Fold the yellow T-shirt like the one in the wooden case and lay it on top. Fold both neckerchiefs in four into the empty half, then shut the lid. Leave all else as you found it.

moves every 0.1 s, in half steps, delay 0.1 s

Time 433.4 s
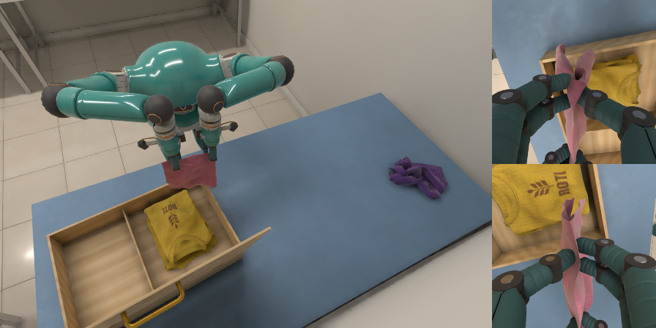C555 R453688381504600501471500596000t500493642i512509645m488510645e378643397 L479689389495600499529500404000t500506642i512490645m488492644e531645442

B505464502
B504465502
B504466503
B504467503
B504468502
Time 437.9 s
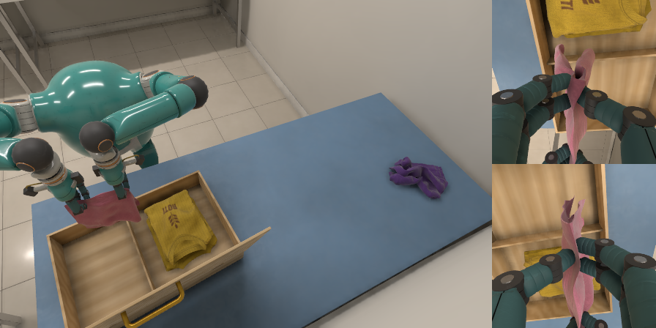C555 R396688345504600502461500592000t500493642i512509645m488510645e322643355 L421689355496600499539500408000t500506642i512490645m488492644e470645414

hold
B500498501
B501497501
B502496502
B502495502
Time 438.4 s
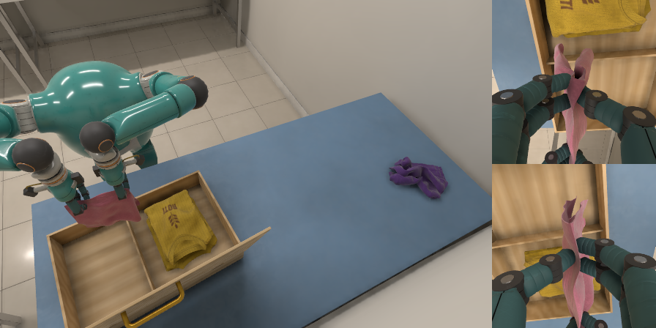C555 R396688345504600502461500592000t500493642i512509645m488510645e321643354 L421689355496600498539500408000t500506642i512490645m488492644e469645414

B502494503
B502494503
B502493503
B503492503
B503492504
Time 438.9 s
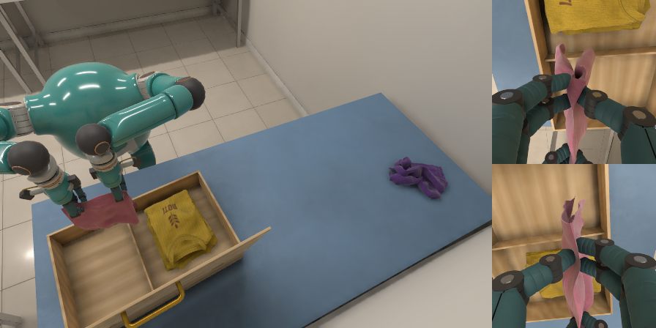C555 R395688343504600502460500592000t500493642i512509645m488510645e320643351 L420689354496600498540500408000t500506642i512490645m488492644e467645413

B503492505
B503491505
B504491504
B504490504
B504490505
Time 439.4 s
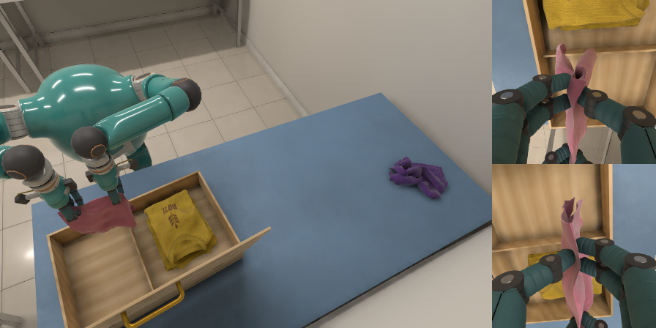C555 R393688340504600502459500591000t500493642i512509645m488510645e318643347 L418689351496600498541500409000t500506642i512490645m488492644e464645411

B504490505
B504490505
B503490505
B503490505
B504490504
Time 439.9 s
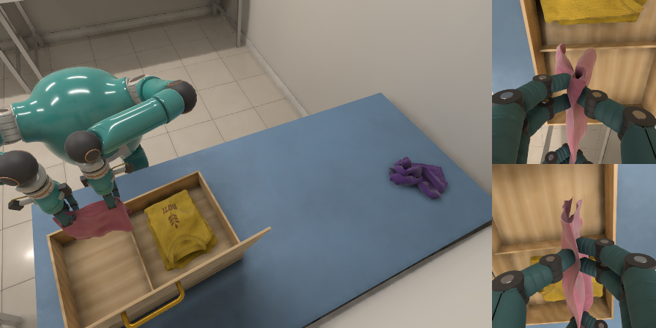C555 R392688336504600502457500590000t500493642i512509645m488510645e316643342 L416689348496600498543500410000t500506642i512490645m488492644e461645409

B504490504
B503491505
B503491505
B503492504
B503492503
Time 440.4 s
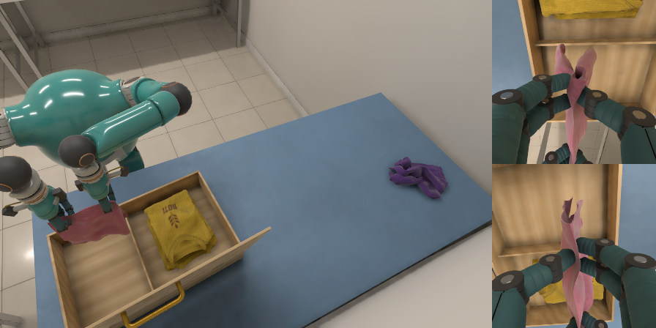C555 R390688333504600502455500590000t500493642i512509645m488510645e314643337 L414689345496600498545500411000t500506642i512490645m488492644e458645407

B503493503
B503493504
B502494503
B502495503
B502495502
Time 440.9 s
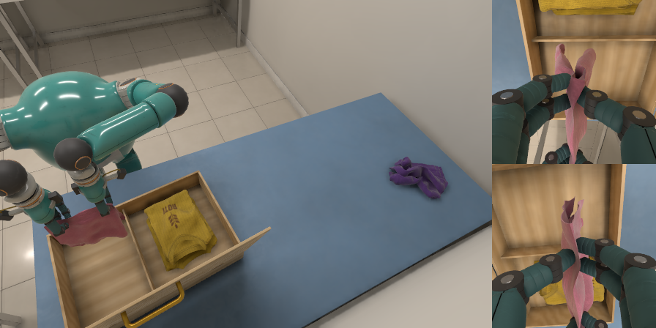C555 R389688330504600502454500589000t500493642i512509645m488510645e313643334 L413689343496600498546500411000t500506642i512490645m488492644e456645405

B502496502
B501497501
hold
hold
hold
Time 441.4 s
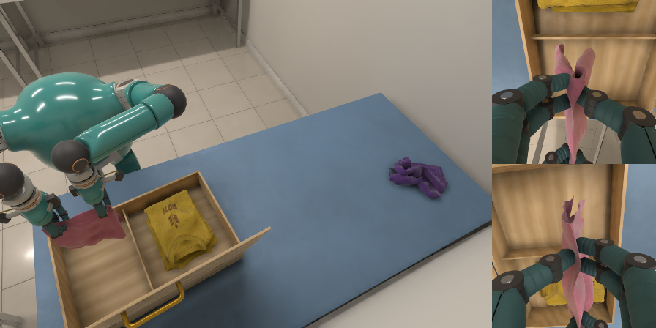C555 R388688329504600502454500589000t500493642i512509645m488510645e313643333 L412689342496600498546500411000t500506642i512490645m488492644e455645404

hold
hold
hold
hold
hold
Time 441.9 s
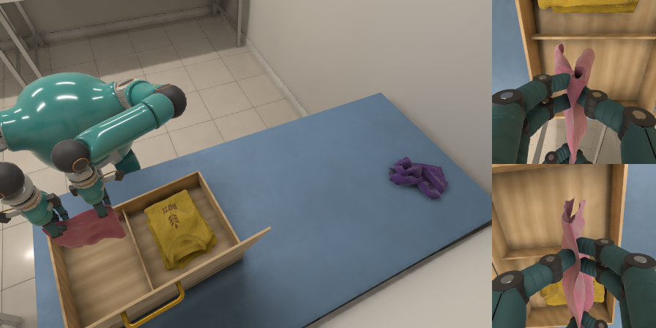C555 R388688329504600502454500589000t500493642i512509645m488510645e313643333 L412689342496600498546500411000t500506642i512490645m488492644e455645404

hold
L500500500
hold
hold
hold
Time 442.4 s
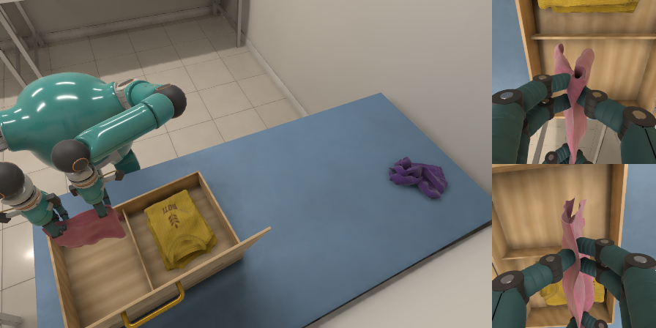C555 R388688329504600502454500589000t500493642i512509645m488510645e313643333 L412689342496600498546500411000t500506642i512490645m488492644e455645404

R500500500
hold
hold
hold
hold
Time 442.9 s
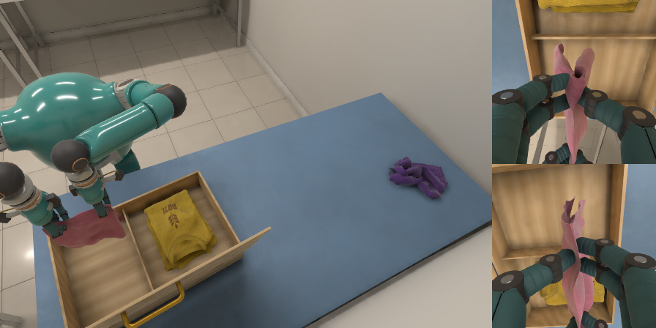C555 R388688329504600502454500589000t500493642i512509645m488510645e313643333 L412689342496600498546500411000t500506642i512490645m488492644e455645404

hold
hold
hold
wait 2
R501502491 L500502493
R503504482498500499500 L503504485
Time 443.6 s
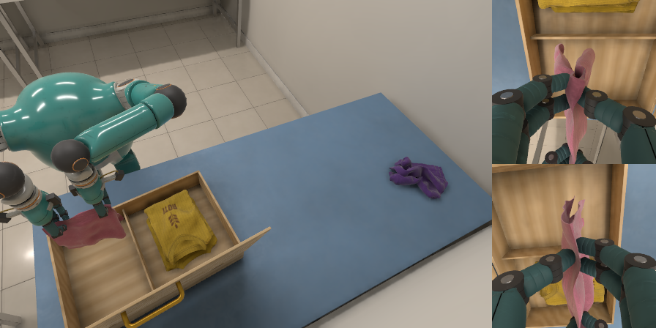C555 R388688329504600502454500589000t500493642i512509645m488510645e313643333 L412689342496600498546500411000t500506642i512490645m488492644e455645404

R504506473 L506506475498498499500
R504506466498498499500 L506508467497498498500
R506510460496498499500 L506510460497498498500
R507510456494498498500 L509510457496498499500
R509512450 L509510453496498499500
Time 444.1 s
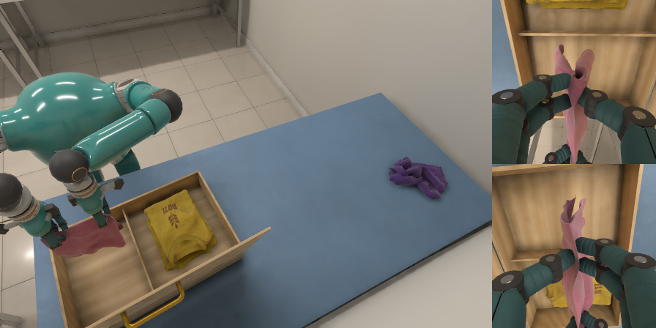C555 R390690321505600500453503588000t500493642i512509645m488510645e315646332 L413691333497600496547498412000t500506642i512490645m488492644e451647399

R508512447497498498500 L510512448495498497500
R508512444494498498500 L510512448495498497500
R507512446494498498500 L510512448495498497500
R507510449495498497500 L510512451494498498500
R508510451497498498500i500481491 L508512454496498499500
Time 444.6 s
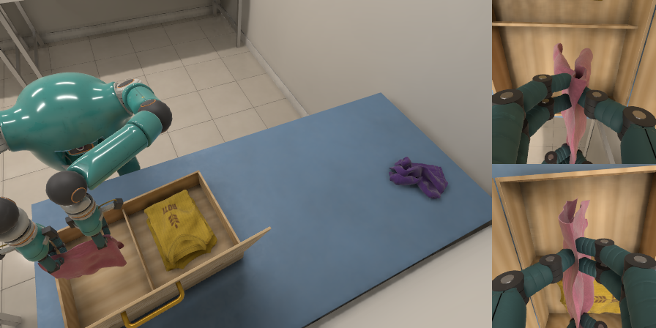C555 R392693306507600496452507587000t500493642i512509645m488510645e319650330 L416695319499600492549494413000t500506642i512490645m488492644e443651391

R507510456496498499500 L509510460497498498500
R507508463496498499500 L508508464497498498500
R503506472 L507504473497498498500
R502504480498500499500 L506504482
R501502488 L503502490
